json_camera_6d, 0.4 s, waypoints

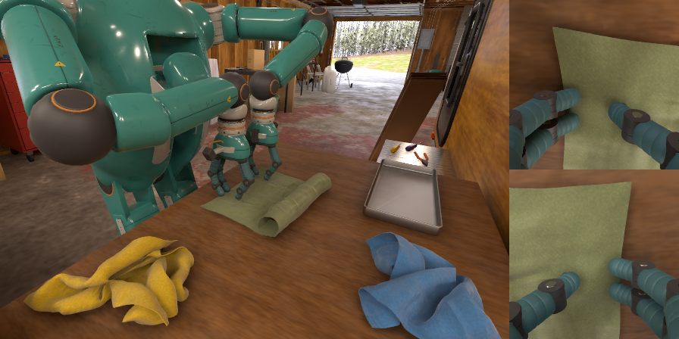R -56 51 655, -4 91 42, -85 -25 46, 24, tips 0 -21 146, 12 20 147, -12 20 146. L 16 10 756, -3 91 41, 85 23 -47, 23, tips 0 21 146, 12 -20 146, -12 -20 147. Base. Camera 1138, 3 -91 -41
{"right": {"position": [-0.056, 0.051, 0.655], "rotation": [-0.522, 0.336, -0.784, -0.852, -0.247, 0.462], "gripper": 0.024, "thumb": [0.000, -0.021, 0.146], "index": [0.012, 0.020, 0.147], "middle": [-0.012, 0.020, 0.146]}, "left": {"position": [0.016, 0.010, 0.756], "rotation": [0.520, -0.332, 0.787, 0.854, 0.234, -0.466], "gripper": 0.023, "thumb": [0.000, 0.021, 0.146], "index": [0.012, -0.020, 0.146], "middle": [-0.012, -0.020, 0.147]}, "base": [0.000, 0.000, 0.000]}

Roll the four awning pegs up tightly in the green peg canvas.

{"right": {"position": [-0.056, 0.056, 0.657], "rotation": [-0.522, 0.339, -0.783, -0.852, -0.247, 0.461], "gripper": 0.024, "thumb": [0.000, -0.021, 0.146], "index": [0.012, 0.020, 0.147], "middle": [-0.012, 0.020, 0.146]}, "left": {"position": [0.016, 0.013, 0.757], "rotation": [0.520, -0.332, 0.787, 0.854, 0.234, -0.465], "gripper": 0.024, "thumb": [0.000, 0.021, 0.146], "index": [0.012, -0.020, 0.146], "middle": [-0.012, -0.020, 0.146]}, "base": [-0.001, 0.000, 0.000]}
